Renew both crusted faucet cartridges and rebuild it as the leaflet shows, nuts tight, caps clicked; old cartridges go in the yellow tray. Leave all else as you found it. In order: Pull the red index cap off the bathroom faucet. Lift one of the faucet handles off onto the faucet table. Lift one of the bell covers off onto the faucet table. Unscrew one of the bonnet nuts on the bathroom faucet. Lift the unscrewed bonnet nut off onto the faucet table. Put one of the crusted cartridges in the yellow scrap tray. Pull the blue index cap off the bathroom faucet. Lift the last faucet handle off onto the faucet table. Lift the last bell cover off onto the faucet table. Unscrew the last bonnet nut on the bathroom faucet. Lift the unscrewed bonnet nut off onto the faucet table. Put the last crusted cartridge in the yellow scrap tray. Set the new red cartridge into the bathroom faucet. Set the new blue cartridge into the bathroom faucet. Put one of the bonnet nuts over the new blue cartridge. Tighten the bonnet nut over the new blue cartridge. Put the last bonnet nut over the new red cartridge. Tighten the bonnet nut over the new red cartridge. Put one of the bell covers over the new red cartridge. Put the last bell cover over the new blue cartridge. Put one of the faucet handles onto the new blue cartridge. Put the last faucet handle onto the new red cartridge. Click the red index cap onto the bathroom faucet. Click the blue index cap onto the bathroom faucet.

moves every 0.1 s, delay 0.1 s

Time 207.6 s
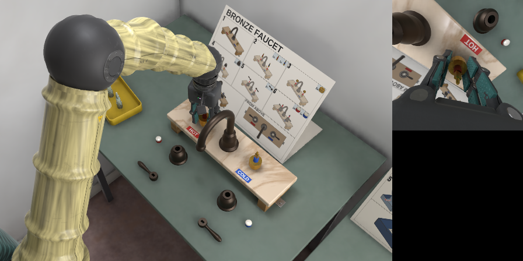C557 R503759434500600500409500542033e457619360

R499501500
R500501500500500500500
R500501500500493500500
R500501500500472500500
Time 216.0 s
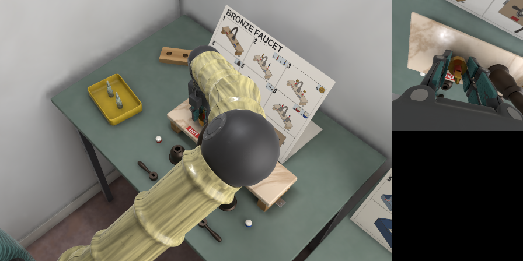C557 R503760434500600500565500424033e514640332

R499501500500557500500e465475513
R499501500500556500500
R499501500500556500500e461477516
R499501500500556500500
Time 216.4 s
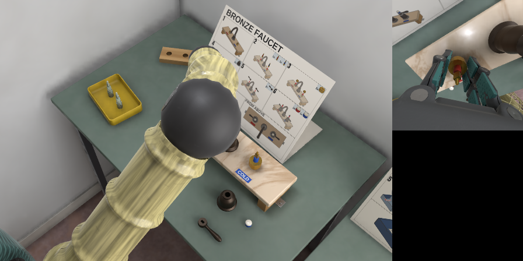C557 R503760434499600500485500401033e499630338

R499501500500556499500e457481519
R499501500499556499500
R499501500499556499500e454486521
R499502500499556500500
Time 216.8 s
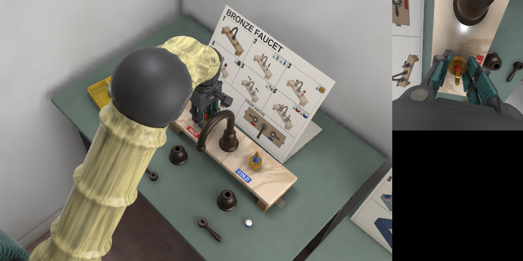C557 R503760434500600500410500456033e477621349

R499502500499556500500e454492523
R499502500499556500500
R499502500499549499500
R499502500499527499500
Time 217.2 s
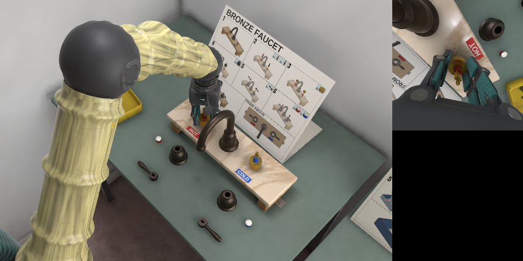C557 R503760434499600500404499528033e463619357

R499501500500508499500
hold
hold
R499501500500499500512
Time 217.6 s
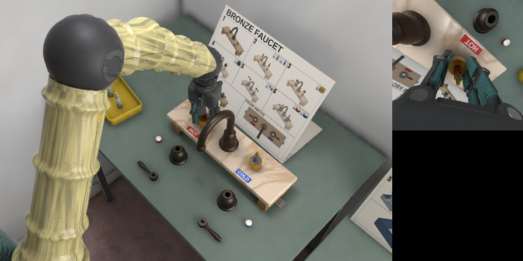C557 R503760434500600500409500542033e456619361

hold
hold
hold
R500501500500493500500
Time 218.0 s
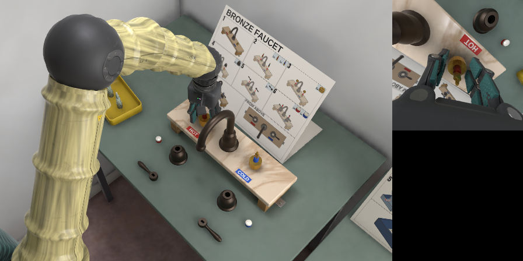C557 R503760434500600500409500542045e456619360

R500501500500472500500e521499487
R500501500500453500500e537500479
R501501499500445500500e543502475
R500501500500444500500e543505476
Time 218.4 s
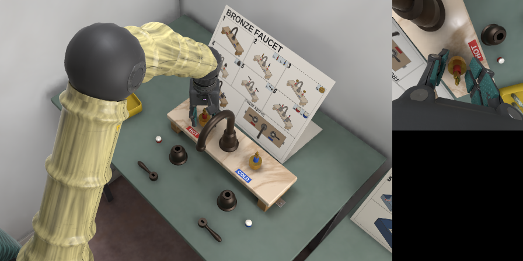C557 R503760434500600500402500483045e470620353

R499501500500444500500e543508476
R499500500500444500500e543510477
R500501500500444500500e543513477
R500501500500444500500
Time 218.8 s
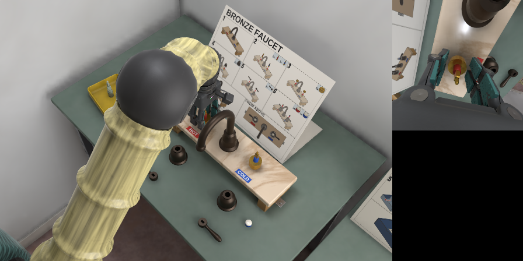C557 R503760434500600500449500414045e488624344

R500501500500444500500e541519479
R499501500500444500500
R500501500500445500500e538523482
R499501500500445500500
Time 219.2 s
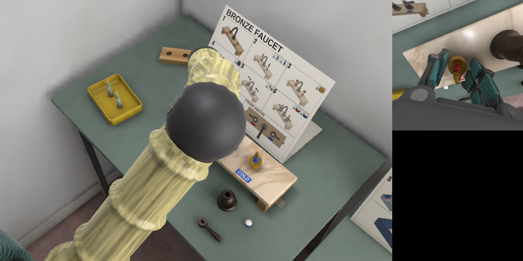C557 R503760434500600500521500402045e501631337

R500501500500444500500e534525485
R499501500500444500500e532526486
R500501500500444500500e529526488
R500501500499451500500
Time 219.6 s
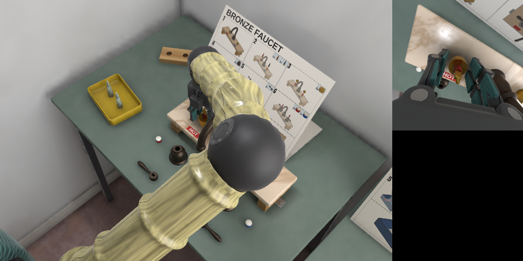C557 R503760434500600500587500451045e516642331

R499501500500472500500e512512495
R498501500
hold
hold
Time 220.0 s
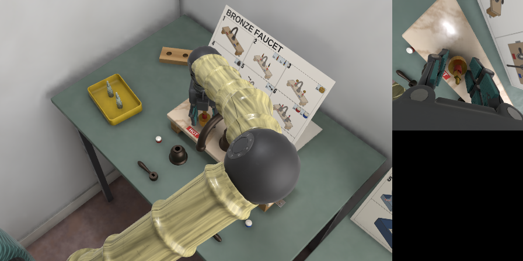C557 R503760434500600500599500485045e522648329

hold
R500501500500500500460
R500501500500500500460
R499501500500500500460
R499500500500500500490
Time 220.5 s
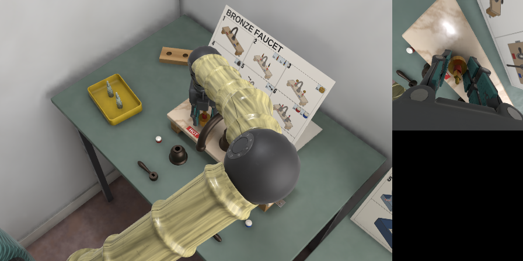C557 R503760434500600500599500484033e522648329

R499500500500501500490
R499501500500517500490
R499501500500540500500e482482506
R499501500500553500500
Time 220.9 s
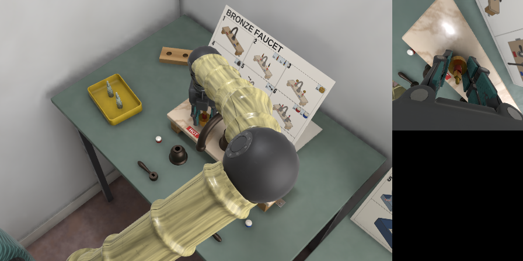C557 R503760434500600500594500466032e519644330

R499501500500556500500e471475510
R499501500500556500500
R499501500500556500500e466475514
R499501500500556500500
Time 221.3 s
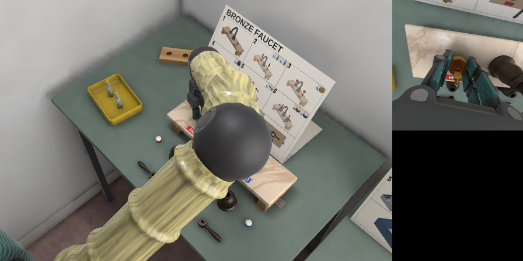C557 R503760434500600500547500412032e509636334

R499501500500556500500e462477516
R499501500500556500500
R499501500499556500500e458481519
R499501500499556500500e458484520
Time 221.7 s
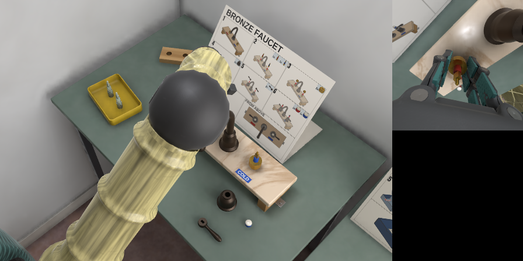C557 R503760434499600500464500407032e493626341

R499501500499556500500e457486521
R499501500499556500500e456488522
R499502500499556500500e455492523
R499502500499556500500e455495523
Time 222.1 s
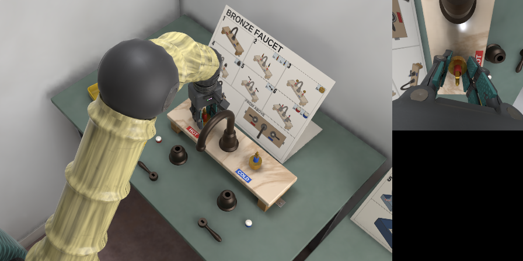C557 R503760434500600501406500466032e475620350

R499502500499556500500
R499502500499539500500
R499501500499516500500
hold
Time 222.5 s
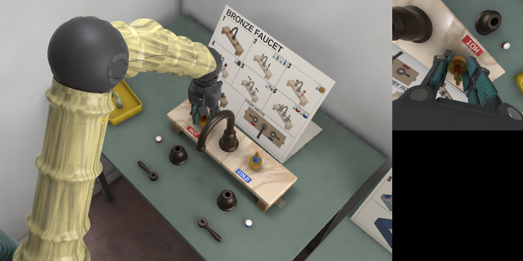C557 R503760434500600501408500539032e457619360

hold
hold
R499501500499499500513
hold
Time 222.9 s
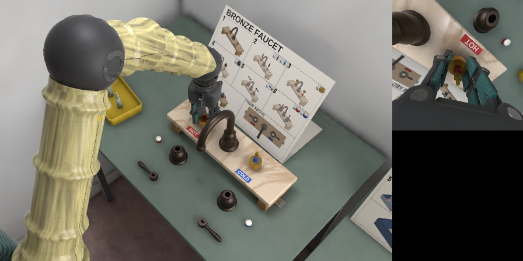C557 R503760434500600500409500542032e456619360

hold
R500501500
hold
R500501500500483500500
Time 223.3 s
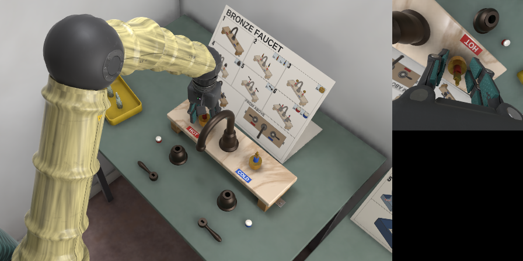C557 R503760434500600500409500542045e456619361

R500501500500460500500e531499482
R501501499500447500500
R501501499500444500500e544503475
R499501500500444500500
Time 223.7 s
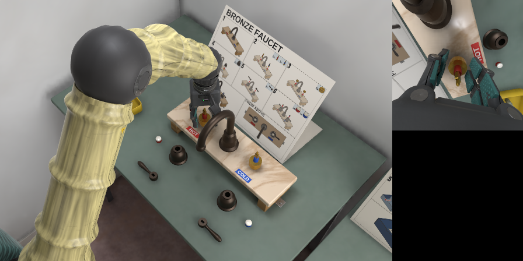C557 R503760434500600500402500482045e467619355

R499500500500444500500e544509476
R500501500500444500500
R500501500500445500500e543515478
R499501500499445500500
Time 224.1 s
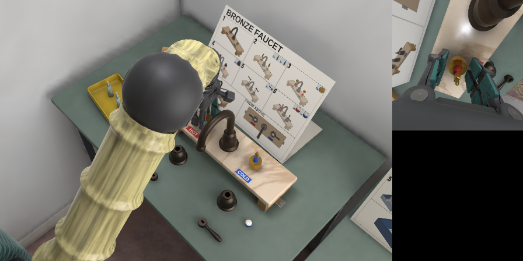C557 R503760434500600500449500414045e486623345

R499501500499444500500e541520480
R500501501500444500500
R500501500500444501500e538524481
R499501500500444501500
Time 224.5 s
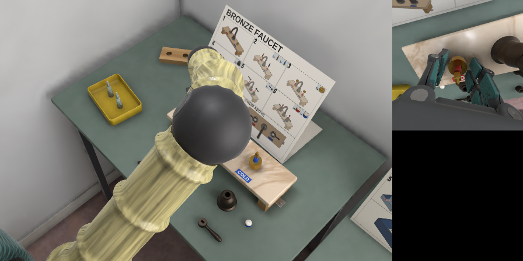C557 R503760434500600500531500405045e503632337

R499501500500445500500e532526485
R499501500500444500500
R500501500500445500500e527525489
R500500500500461500500
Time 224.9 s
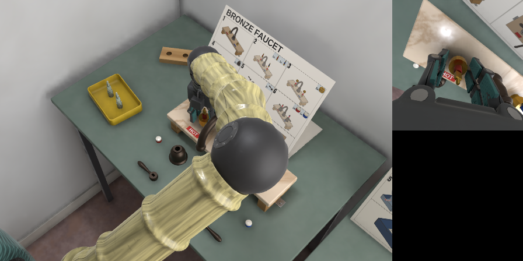C557 R503760434500600500592500461045e518644331

R499501500500484500500
hold
hold
hold
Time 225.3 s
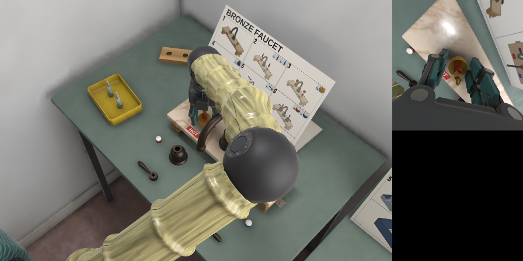C557 R503760434500600500599500484045e522648329

R500501500500500500500
R500501500500500500460
R499501500500500500460
R499501500500500500460
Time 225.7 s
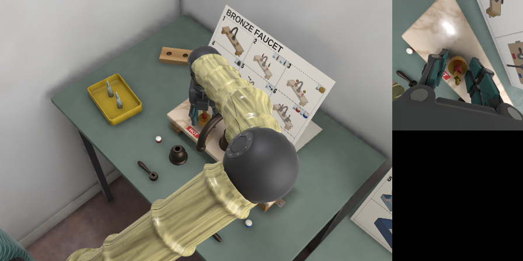C557 R503760434500600500599500484034e522648329

R499501500500500500490
R500501500500507500490
R500501500500528500490e489488503
R500501500500546500500
